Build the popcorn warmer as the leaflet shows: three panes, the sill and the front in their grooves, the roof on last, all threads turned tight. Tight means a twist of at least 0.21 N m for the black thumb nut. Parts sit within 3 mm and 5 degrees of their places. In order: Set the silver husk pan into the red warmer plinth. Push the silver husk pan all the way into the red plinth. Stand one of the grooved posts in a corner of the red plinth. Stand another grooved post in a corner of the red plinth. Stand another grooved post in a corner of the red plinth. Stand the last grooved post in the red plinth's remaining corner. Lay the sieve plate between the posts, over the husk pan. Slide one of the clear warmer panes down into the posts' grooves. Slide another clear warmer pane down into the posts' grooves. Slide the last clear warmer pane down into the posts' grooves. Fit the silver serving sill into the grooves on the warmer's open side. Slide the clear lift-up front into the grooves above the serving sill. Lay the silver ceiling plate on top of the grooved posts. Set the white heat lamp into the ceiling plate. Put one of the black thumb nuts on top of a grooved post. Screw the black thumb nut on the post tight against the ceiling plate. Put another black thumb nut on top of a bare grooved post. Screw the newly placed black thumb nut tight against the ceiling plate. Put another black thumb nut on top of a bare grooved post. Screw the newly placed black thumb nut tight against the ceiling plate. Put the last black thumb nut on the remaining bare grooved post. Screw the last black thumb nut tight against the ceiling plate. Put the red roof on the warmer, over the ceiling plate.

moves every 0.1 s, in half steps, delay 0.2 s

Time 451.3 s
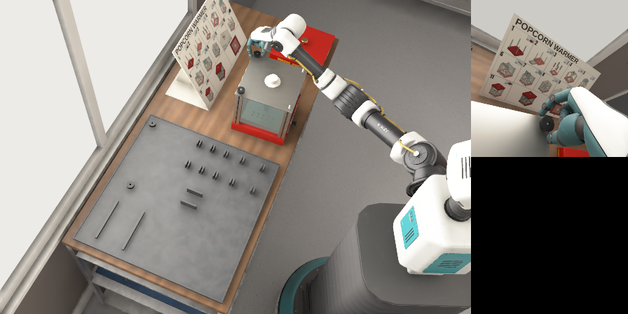C559 R548838556499600501424498565003t499535624i531561625m507545570r490542562l478541556e620815484

Rt509505500i495494498
Rt510504499i495495498
Rt510505498i494494497
Rt511505498i493494497
Rt511506498i492493497
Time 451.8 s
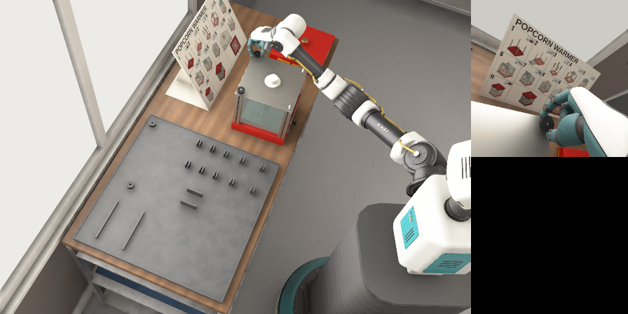C559 R548838556499600501424498565004t503535625i527562625m507545570r490542562l478541556e620815484

Rt511507497i493493497
Rt510509497i494492497
Rt509510497i497491498
Rt504499500i498501500
Rt502496500i499504500
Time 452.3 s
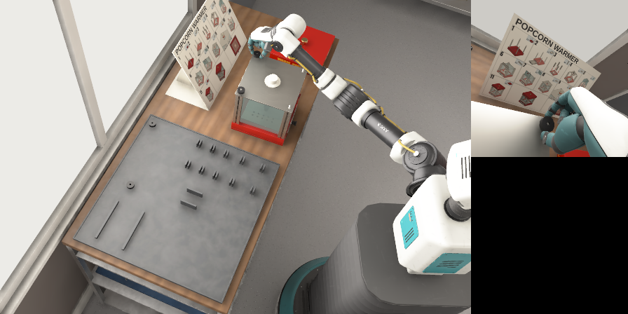C559 R548838556499600501424498565011t513530624i516566625m507545570r490542562l478541556e620815484

Rt501495500i500504500
Rt496497500i504503500
Rt489501500i511499500
Rt484506500i515495500
Rt485508500i513492500
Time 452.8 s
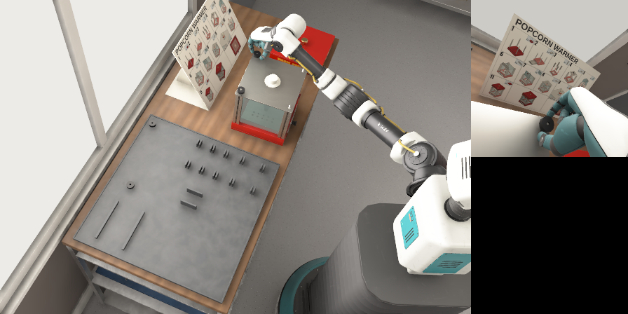C559 R548838556499600501424498565017t514526624i517571625m507545570r490542562l478541556e620815484

Rt493509499i506492499
Rt502510499i498491498
Rt508511499i494490498
Rt510506500
hold
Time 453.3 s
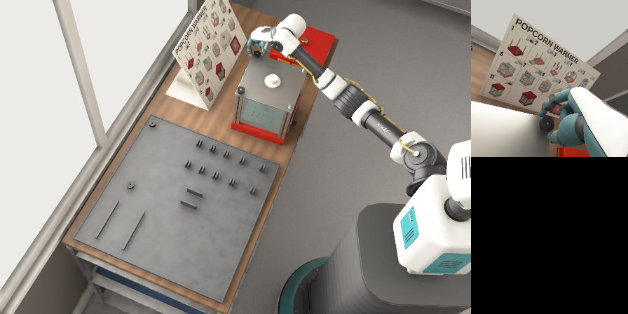C559 R548838556499600501424498565001t500537624i530561624m507545570r490542562l478541556e620815484

Rt509505499i495494498
Rt510504499i494494498
Rt511504498i493494497
Rt512506498i493494497
Rt512507498i493493497
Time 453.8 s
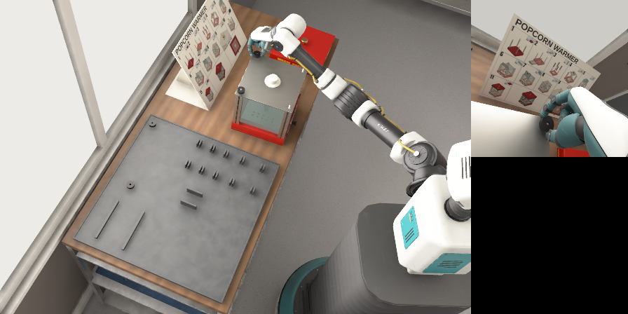C559 R548838556499600501424498565005t503534624i526563626m507545570r490542562l478541556e620815484

Rt512509497i494492497
Rt510510497
Rt506500500i497500500
Rt504498500i498502500
Rt502496500i498504500
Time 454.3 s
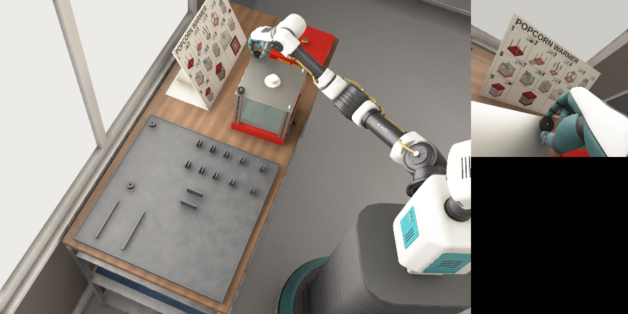C559 R548838556499600501424498565012t514530624i516567625m507545570r490542562l478541556e620815484

Rt498497499i501503499
Rt491499500i508501500
Rt485504500i514496500
Rt484508500i515493500
Rt490509500i509492500
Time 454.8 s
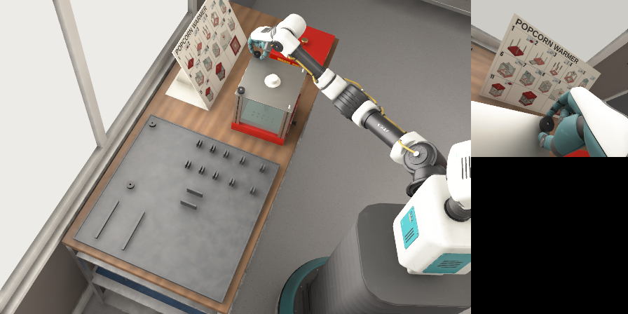C559 R548838556499600501424498565017t510526624i520571625m507545570r490542562l478541556e620815484

Rt499509499i501491499
Rt507510499i496490498
Rt509510499i494490498
Rt509506500i495493498
Rt509505500i495493498
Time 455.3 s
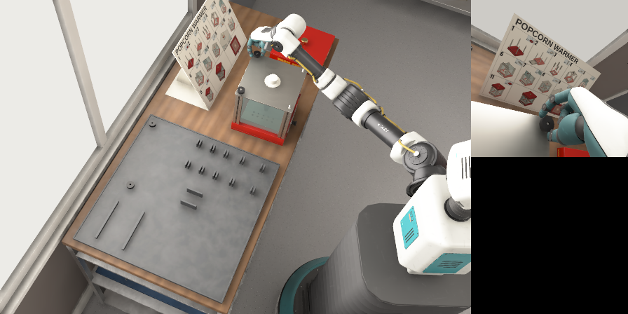C559 R548838556499600501424498565002t500536624i530561625m507545570r490542562l478541556e620815484

Rt510505499i494494497
Rt511505498i493494497
Rt512506498i493494497
Rt512507497i493492497
Rt512508497i494491497
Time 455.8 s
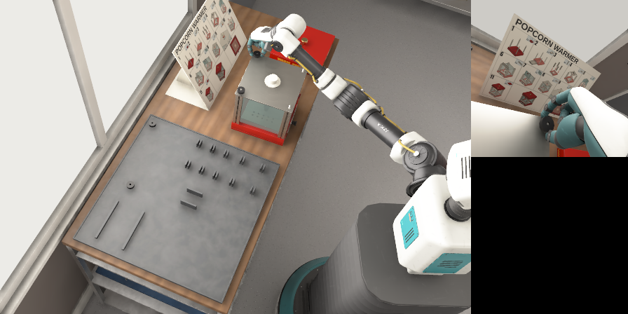C559 R548838556499600501424498565007t504533624i524564625m507545570r490542562l478541556e620815484

R503496494t511509497i495490497
hold
Rt504499500i498501500
Rt502496500i499504500
Rt500495500i500504500
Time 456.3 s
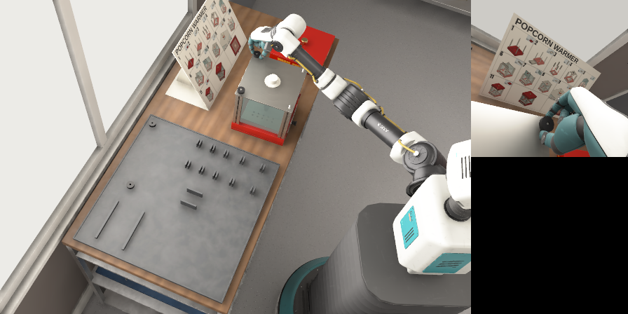C559 R548838556499600501424498565011t515530624i515567625m507545570r490542562l478541556e620815484

Rt494497500i505502500
Rt487502500i512498500
Rt483507500i515494500
Rt487509500i512492500
Rt496509499i505492499
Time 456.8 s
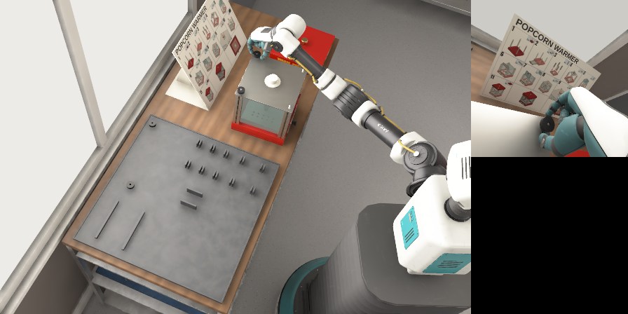C559 R548838556499600501424498565016t507527625i523569625m507545570r490542562l478541556e620815484

Rt505510499i498490498
Rt509511499i494489498
Rt509506500i495493498
Ri495494498
Rt509505499i495495497
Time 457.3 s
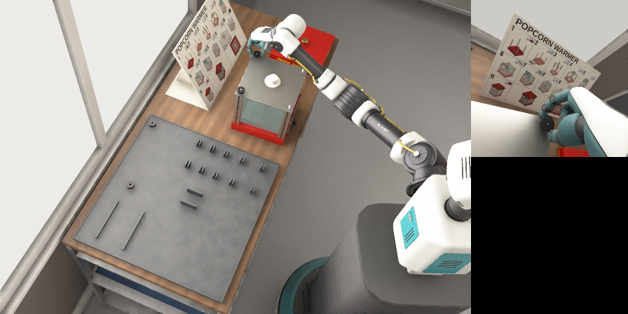C559 R548838556499600501424498565001t501537624i530559625m507545570r490542562l478541556e620815484

Rt510505499i494495498
Rt511505498i493495498
Rt512506498i493494498
Rt512507497i493493497
Rt511509497i494492497
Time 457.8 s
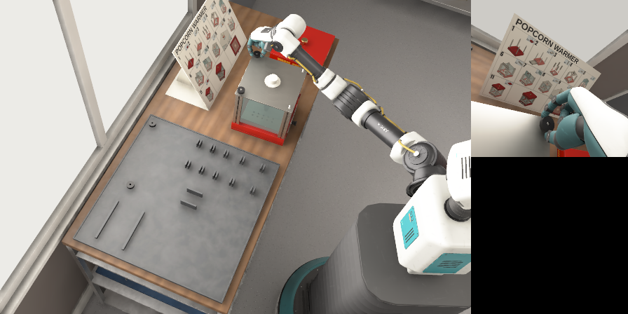C559 R548838556499600501424498565007t506532625i524564625m507545570r490542562l478541556e620815484

Rt509510497
Rt504500500i497501500
Rt503497500i499504500
Rt502495500i499505500
Rt497497500i503503500
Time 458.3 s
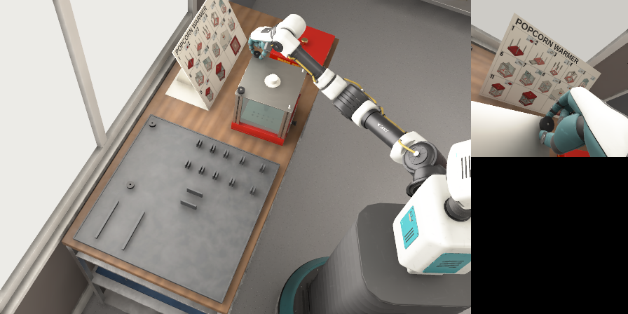C559 R548838556499600501424498565012t515529625i515567625m507545570r490542562l478541556e620815484

Rt489500500i509500500
Rt484505500i515495500
Rt484508500i514492500
Rt492509499i508492499
Rt501510499i500491499
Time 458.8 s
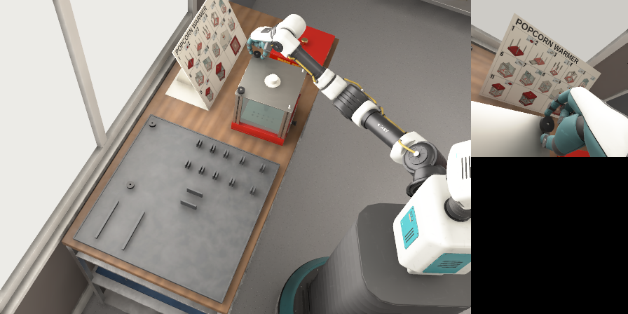C559 R548838556499600501424498565014t504528625i527568625m507545570r490542562l478541556e620815484

Rt508511499i495490498
Rt509509499i494490498
Rt509505500i495494498
Ri495494498
Rt510505499i494495497
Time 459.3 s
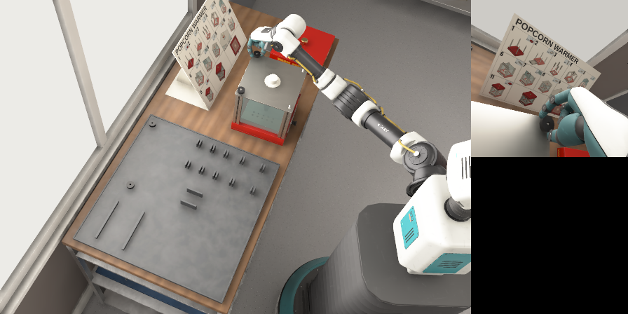C559 R548838556499600501424498565001t501537624i529560625m507545570r490542562l478541556e620815484

Rt511505498i493495497
Rt512505498i493494497
Rt512507498i493493498
Rt512508497i494492497
Rt511510497i495491497
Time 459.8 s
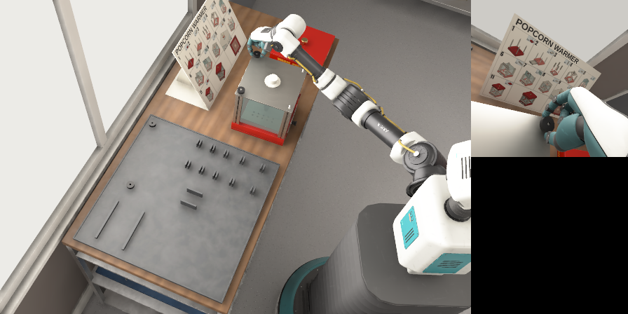C559 R548838556499600501424498565009t506531624i522565625m507545570r490542562l478541556e620815484

hold
Rt504498500i498502500
Rt502496500i499504500
Rt499496500i501504500
Rt493498500i507502500
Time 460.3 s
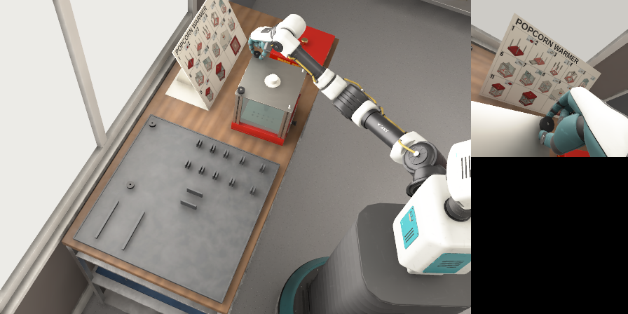C559 R548838556499600501424498565013t516528624i515568625m507545570r490542562l478541556e620815484

Rt486503500i513497500
Rt483507500i515493500
Rt489509500i511492500
Rt497509499i503492499
Rt505511499i496490498
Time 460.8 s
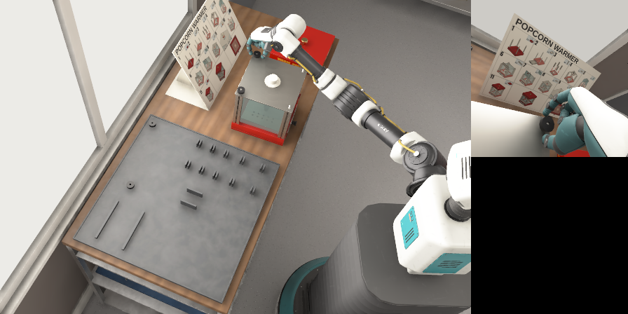C559 R548838556499600501424498565012t500529625i529566625m507545570r490542562l478541556e620815484

Rt509511499i494489498
Rt509506500i495493499
Rt509506499i495493498
Rt510505499i494494497
Rt511505498i494494497
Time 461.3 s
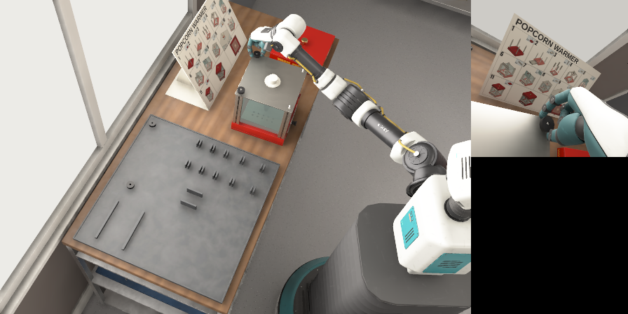C559 R548838556499600501424498565003t501535625i529561626m507545570r490542562l478541556e620815484

Rt512506498i493494497
Rt513507498i493493497
Rt512508497i493493497
Rt511510497i494491497
Rt509511497
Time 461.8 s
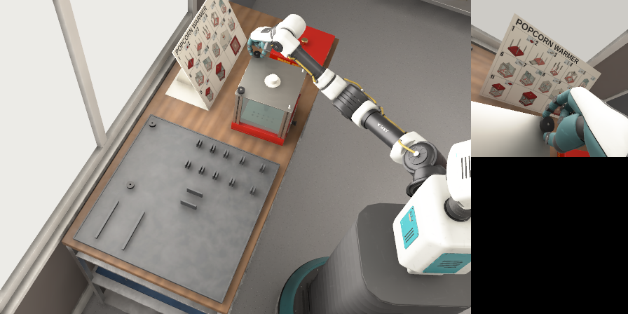C559 R548838556499600501424498565010t508531625i521565625m507545570r490542562l478541556e620815484

Rt504500500i497501500
Rt503497500i499504500
Rt501496500i499504500
Rt496497500i504502500
Rt489501500i511499500
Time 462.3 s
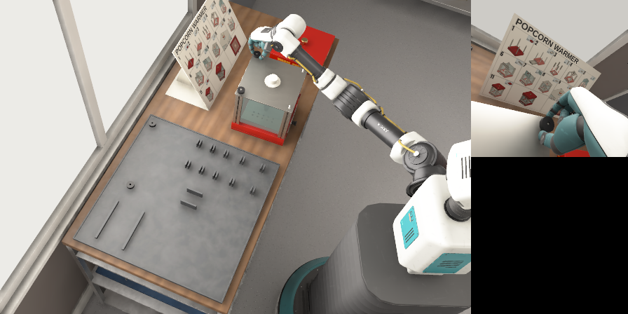C559 R548838556499600501424498565015t516528625i515569625m507545570r490542562l478541556e620815484

Rt484506500i516494500
Rt485508500i514492500
Rt493509499i506492499
Rt502510499i498491498
Rt508511499i493490498
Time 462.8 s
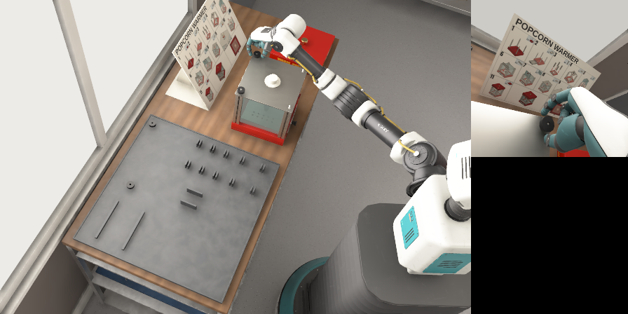C559 R548838556499600501424498565009t499531625i532564625m507545570r490542562l478541556e620815484

Rt509507500
Rt509506500i495493498
Rt510506499
Rt510505498i494494497
Rt512505498i493494497
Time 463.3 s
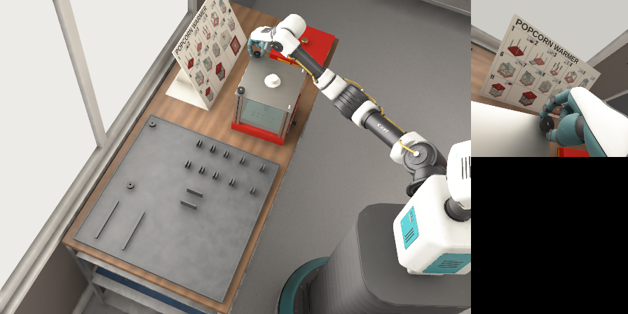C559 R548838556499600501424498565003t501535625i528561625m507545570r490542562l478541556e620815484

Rt512506498i492494497
Rt513508498i493493497
Rt512509497i494492497
Rt511510497
Rt506500500i497500500
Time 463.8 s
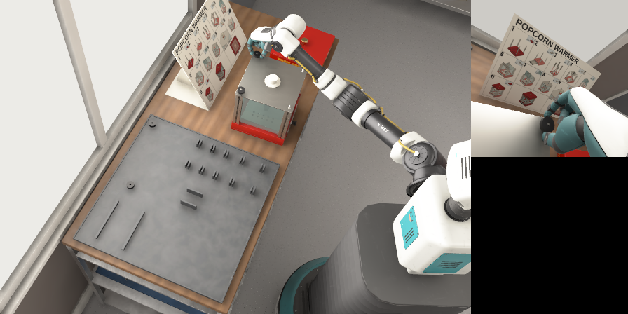C559 R548838556499600501424498565011t511530625i518567625m507545570r490542562l478541556e620815484

Rt503498500i498502500
Rt502496500i499504500
Rt498497500i501503500
Rt492499500i508500500
Rt485504500i514496500
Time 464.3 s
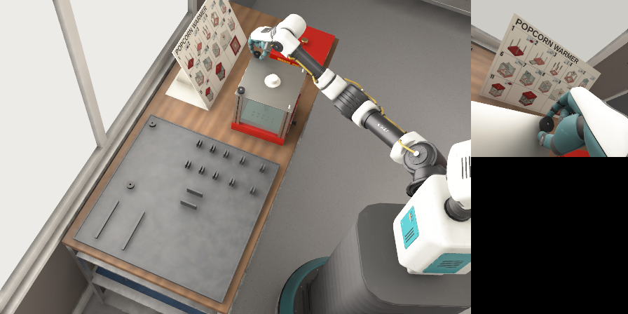C559 R548838556499600501424498565017t516526625i515571625m507545570r490542562l478541556e620815484

Rt484508500i515492500
Rt490509499i509492499
Rt499510499i501491499
Rt506511499i495490498
Rt509510499i494490498
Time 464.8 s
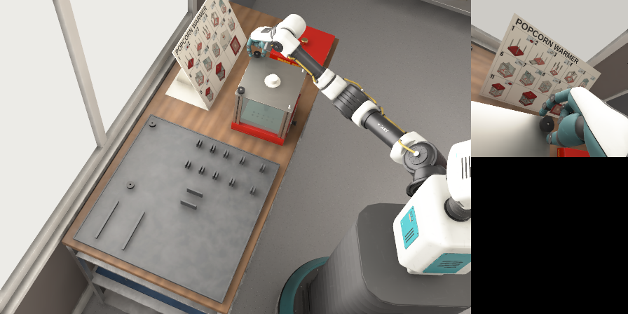C559 R548838556499600501424498565004t499535624i531562625m507545570r490542562l478541556e620815484

Rt509506500i495493498
Rt510505500i496494498
Rt510505499i495494497
Rt511505498i494494497
Rt511506498i492494497
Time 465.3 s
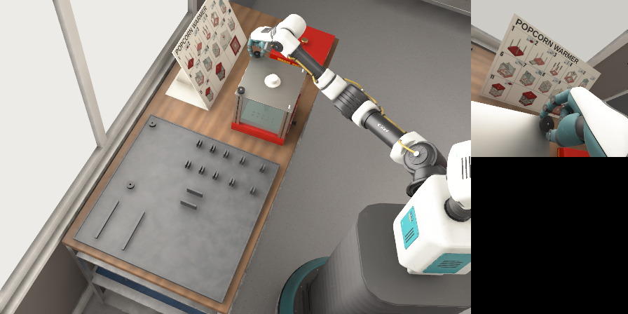C559 R548838556499600501424498565004t503535625i528562625m507545570r490542562l478541556e620815484

Rt511507497i492493497
R504496496t511508497i493492497
Rt510509497i495491497
Ri498491498
Rt503499500i498502500
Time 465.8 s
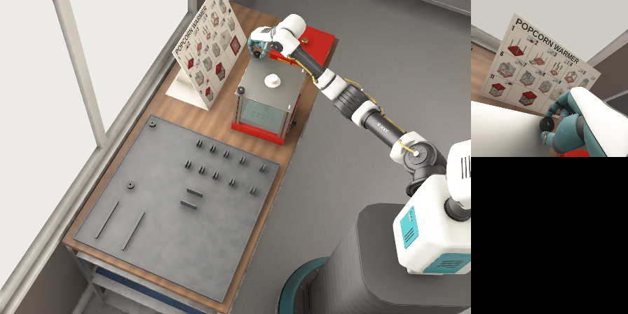C559 R548839556499600501424498565011t513530624i516566625m507545570r490542562l478541556e620815484

Rt502496500i499505500
Rt500495500i500504500
Rt494497500i505502500
Rt487501500i512498500
Rt484507500i516494500
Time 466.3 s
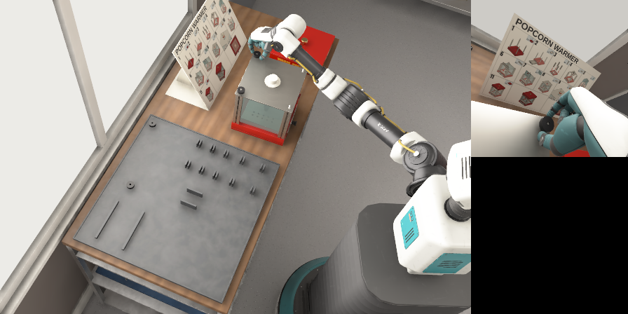C559 R548838556499600501424498565017t515526624i516570625m507545570r490542562l478541556e620815484

Rt487509500i512492500
Rt496509499i505492499
Rt504510499i497490498
Rt509511499i494490498
Rt509506500
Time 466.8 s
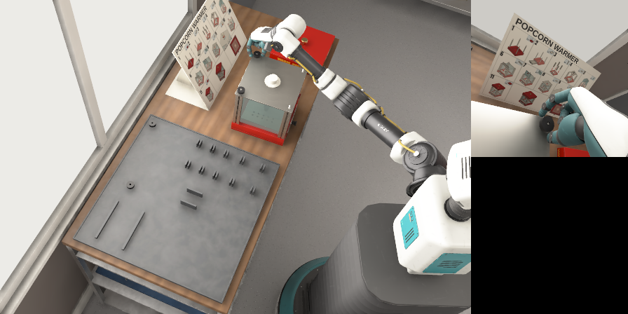C559 R548838556499600501424498565002t500536624i531560625m507545570r490542562l478541556e620815484

Rt508505500i495494498
Rt509505499
Rt510504498i494495497
Rt511505498i493495497
Rt512506498i492494497
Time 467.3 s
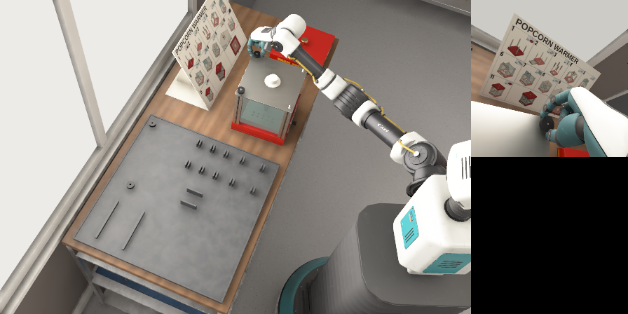C559 R548838556499600501424498565004t503535624i527562625m507545570r490542562l478541556e620815484

Rt512507498i493493498
Rt511509498i494492498
Rt509510497
Rt504499500i497500500
Rt503497499i499503499
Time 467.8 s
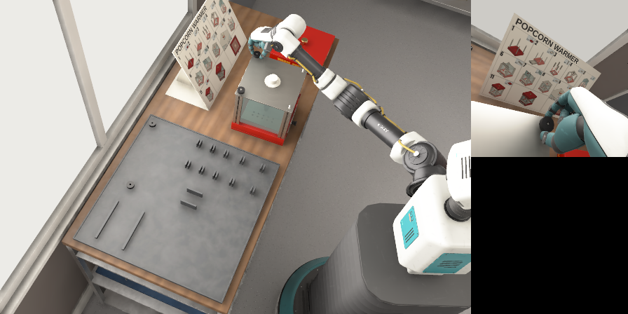C559 R548838556499600501424498565011t514530625i516567625m507545570r490542562l478541556e620815484

Rt502496499i499504499
Rt497497500i503503500
Rt489499500i509500500
Rt484504500i515495500
Rt485508500i515492500
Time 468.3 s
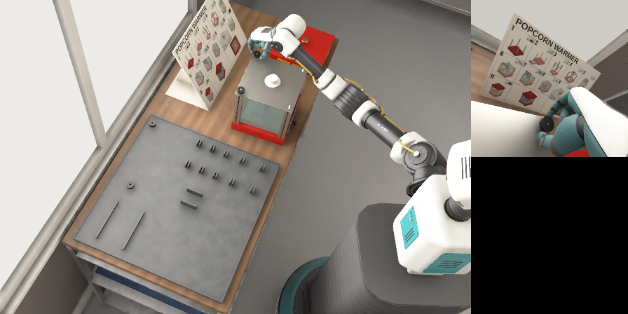C559 R548838556499600501424498565018t512526624i518571625m507545570r490542562l478541556e620815484

Rt492509500i508492500
Rt501510500i500491499
Rt507511499i494490498
Rt509510499i494490498
Rt509506499i495493498
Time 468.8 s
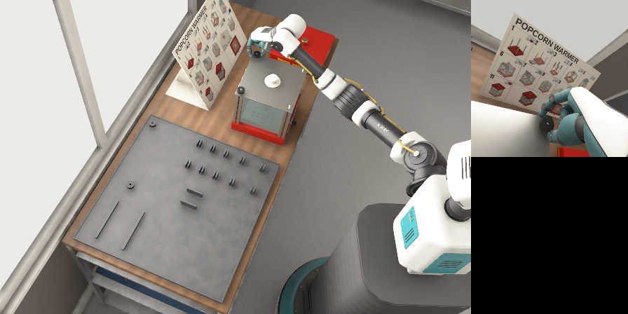C559 R548838556499600501424498565002t500536625i530560625m507545570r490542562l478541556e620815484

Rt509505499i495494497
Rt510505499i494494497
Rt511505498i493494497
Rt512506498i493494498
R504496496t512507497i492493497
Rt512509497i493492497
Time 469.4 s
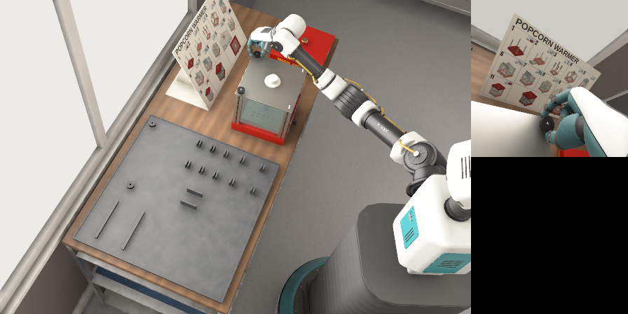C559 R548839556499600501424498565007t504533624i525564625m507545570r490542562l478541556e620815484

Rt511510497i495491497
hold
Rt504499500i498501500
Rt502496500i499504500
Rt499496500i501504500
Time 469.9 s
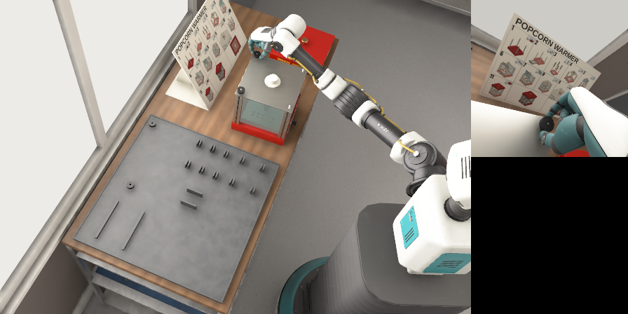C559 R548839556499600501424498565012t515529624i515567625m507545570r490542562l478541556e620815484

Rt493498500i507501500
Rt486503500i513497500
Rt484507500i515493500
Rt489509500i511492500
Rt497509499i503491499
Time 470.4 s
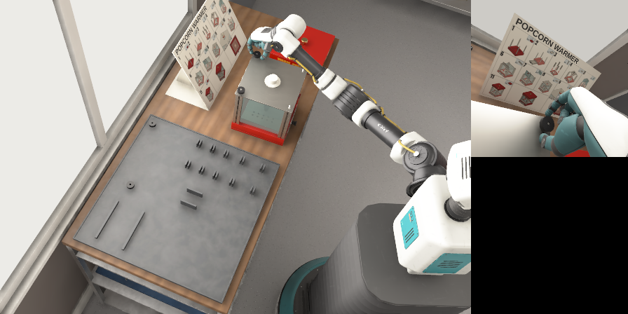C559 R548839556499600501424498565016t506527625i525569625m507545570r490542562l478541556e620815484

Rt505511499i496490498
Rt508511499i493490498
Rt509506500i495493498
Rt509505500i495494498
Rt510505499i495494497
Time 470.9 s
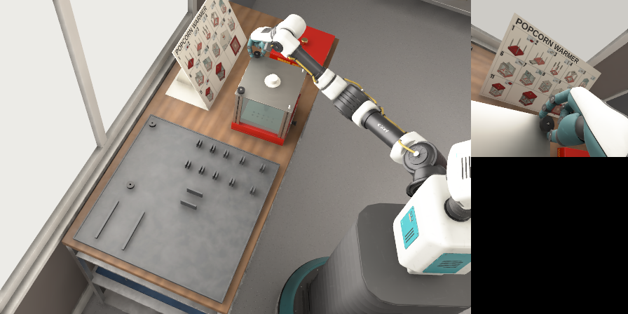C559 R548839556499600501424498565002t500536624i529560625m507545570r490542562l478541556e620815484

Rt511505498i494494497
Rt511506498i493494497
Rt511507497i493493497
Rt511508497i493492497
Rt510509497i494491497
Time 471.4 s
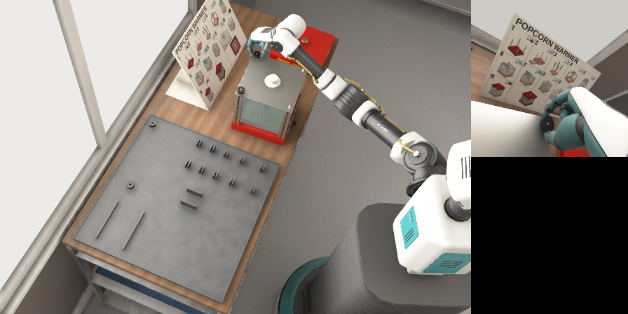C559 R548839556499600501424498565008t507532625i523564625m507545570r490542562l478541556e620815484

hold
Rt504499500i498501500
Rt502496500i500504500
Rt501495500i500505500
Rt495497500i504503500
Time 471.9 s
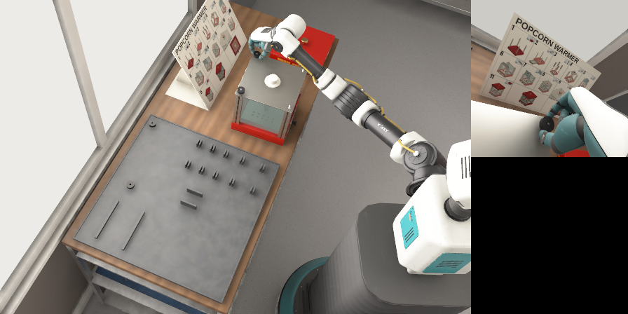C559 R548839556499600501424498565012t516529624i515567625m507545570r490542562l478541556e620815484

Rt488501500i510499500
Rt484506500i515494500
Rt486508500i514492500
Rt494509500i507492500
Rt502510499i498491499
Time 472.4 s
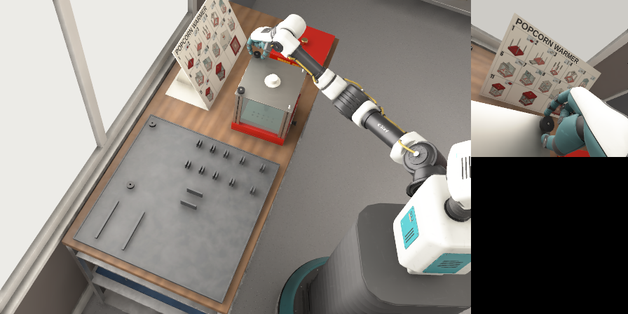C559 R548839556499600501424498565013t503529625i528567625m507545570r490542562l478541556e620815484

Rt508511499i494489498
Rt509507499i494492498
Ri495494498
Rt509505499
Rt510505499i495495497
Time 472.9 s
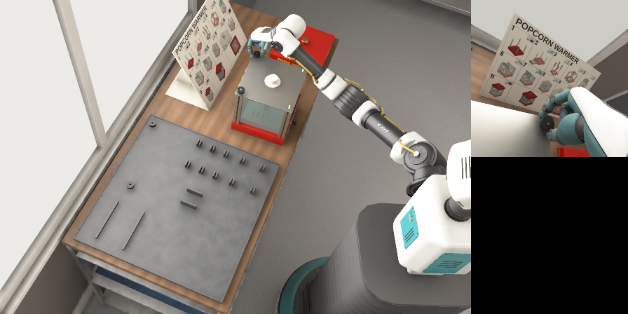C559 R548839556499600501424498565001t501537624i529560625m507545570r490542562l478541556e620815484

Rt511505498i494495497
Rt512506498i493494497
Rt512507497i492493497
Rt511508497i493492497
Rt510509497
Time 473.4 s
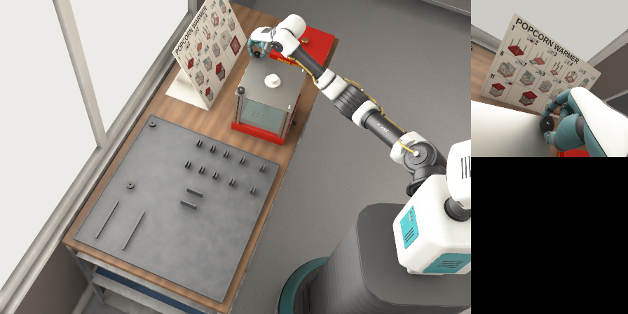C559 R548839556499600501424498565009t507532624i522565625m507545570r490542562l478541556e620815484

Rt505500500i497500500
Rt503498500i498503500
Rt502496500i499504500
Rt499497500i502503500
Rt491499500i508501500
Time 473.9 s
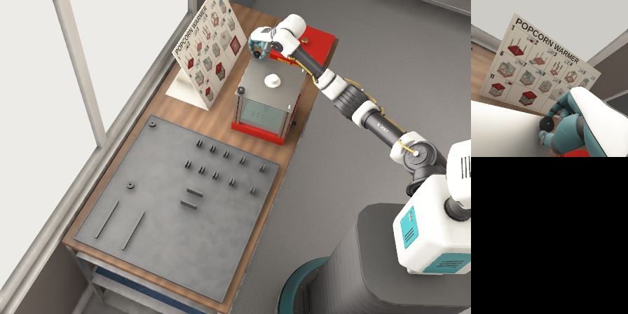C559 R548839556499600501424498565014t516528624i515569625m507545570r490542562l478541556e620815484

Rt485504500i514496500
Rt484508500i515493500
Rt490509500i509492500
Rt499509499i501491499
Rt506510499i495490498
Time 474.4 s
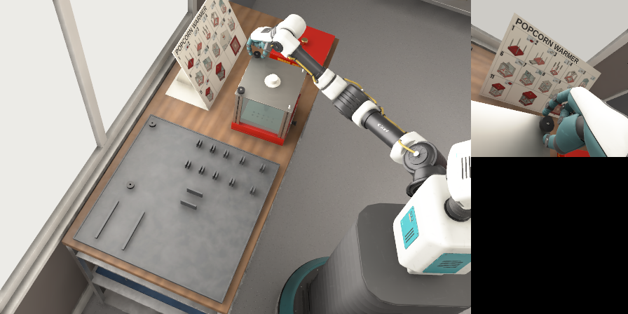C559 R548839556499600501424498565010t500530625i530566625m507545570r490542562l478541556e620815484

Rt509510499i494490498
Rt509506500i495493498
hold
Rt510505499i495494497
Rt511505498i494494497
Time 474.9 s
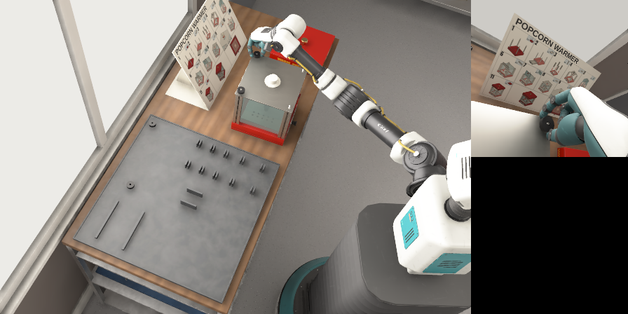C559 R548839556499600501424498565002t501536625i528561625m507545570r490542562l478541556e620815484

Rt512505498i492494497
Rt512506497i492493497
Rt513508497i493492497
Ri495491497
Rt509511497
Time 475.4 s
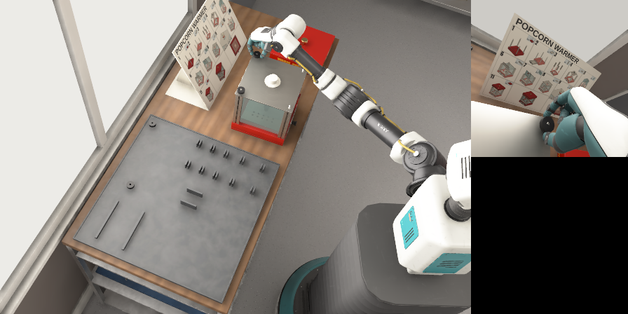C559 R548839556499600501424498565011t509530624i519566625m507545570r490542562l478541556e620815484

Rt504499500i498501500
Rt503496500i499504500
Rt500496500
Rt494498500i505502500
Rt487502500i512498500
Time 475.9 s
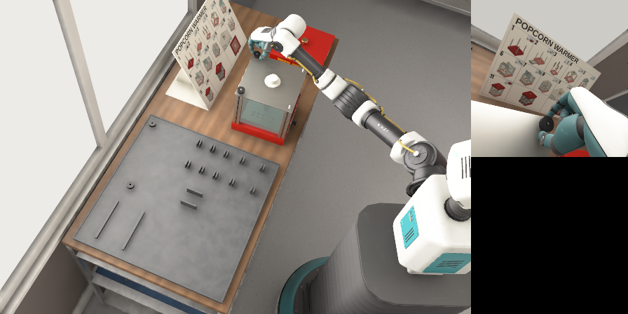C559 R548839556499600501424498565016t516526624i515570625m507545570r490542562l478541556e620815484

Rt484506500i516494500
Rt487509500i512491500
Rt496509499i505491499
Rt504510499i497490498
Rt509511499i494490498
